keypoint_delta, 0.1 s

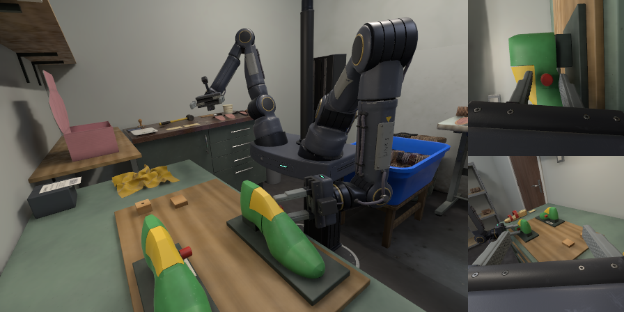R -121 70 929, -4 7 -100, -99 10 5, 110. L 81 285 447, -99 5 -14, 7 99 -12, 40. Base. Camera 356, -3 31 95, 100 9 0

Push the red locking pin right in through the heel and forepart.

R500500500500500500500500500 L519496508 B500500500
